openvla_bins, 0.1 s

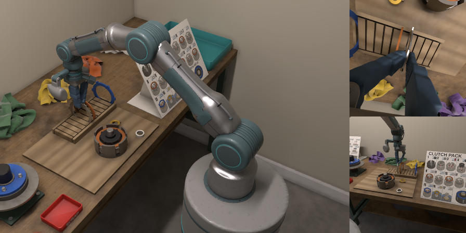R -386 -51 1549, -5 76 64, -50 54 -68, 6. Base. Camera 1108, 5 -76 -65

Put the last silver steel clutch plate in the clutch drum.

129 128 130 128 128 128 23 128 128 128
